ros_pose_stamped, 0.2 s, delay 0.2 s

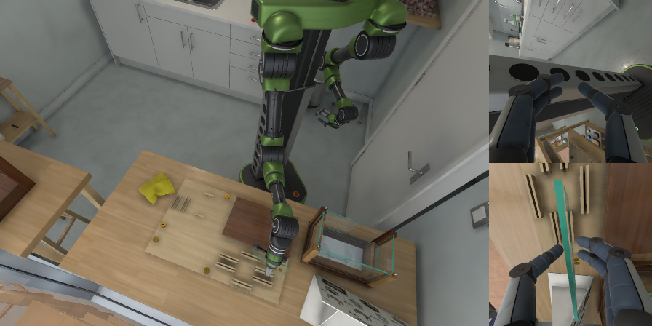R 663 -427 966, 4 -4 -100, -77 64 -6, 20, tips 0 -19 146, 12 18 147, -12 18 147. L -9 188 949, -84 -20 -51, 43 33 -84, 22, tips 0 20 145, 12 -18 146, -12 -19 147. Base. Camera 815 -660 2038, -50 24 -83, 34 94 6
right_pose: {position: {x: 0.6632, y: -0.4273, z: 0.9655}, orientation: {x: -0.425, y: 0.905, z: -0.027, w: 0.012}}
right_gripper: {position: 0.0200}
right_thumb: {thumb_x: 0.0000, thumb_y: -0.0195, thumb_z: 0.1456}
right_index: {index_x: 0.0115, index_y: 0.0177, index_z: 0.1467}
right_middle: {middle_x: -0.0115, middle_y: 0.0177, middle_z: 0.1467}
left_pose: {position: {x: -0.0094, y: 0.1884, z: 0.9488}, orientation: {x: -0.457, y: -0.738, z: 0.354, w: 0.349}}
left_gripper: {position: 0.0216}
left_thumb: {thumb_x: 0.0000, thumb_y: 0.0200, thumb_z: 0.1453}
left_index: {index_x: 0.0115, index_y: -0.0184, index_z: 0.1463}
left_middle: {middle_x: -0.0115, middle_y: -0.0191, middle_z: 0.1469}
base: {forward: 0.0000, left: 0.0000, turn_left: 0.000}

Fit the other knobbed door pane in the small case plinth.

right_pose: {position: {x: 0.6628, y: -0.4273, z: 0.9654}, orientation: {x: -0.425, y: 0.905, z: -0.027, w: 0.012}}
right_gripper: {position: 0.0071}
right_thumb: {thumb_x: 0.0000, thumb_y: -0.0123, thumb_z: 0.1456}
right_index: {index_x: 0.0115, index_y: 0.0111, index_z: 0.1468}
right_middle: {middle_x: -0.0115, middle_y: 0.0098, middle_z: 0.1468}
left_pose: {position: {x: -0.0096, y: 0.1882, z: 0.9489}, orientation: {x: -0.457, y: -0.738, z: 0.354, w: 0.348}}
left_thumb: {thumb_x: 0.0000, thumb_y: 0.0209, thumb_z: 0.1453}
left_index: {index_x: 0.0115, index_y: -0.0185, index_z: 0.1462}
left_middle: {middle_x: -0.0115, middle_y: -0.0186, middle_z: 0.1468}
base: {forward: 0.0000, left: 0.0000, turn_left: 0.001}
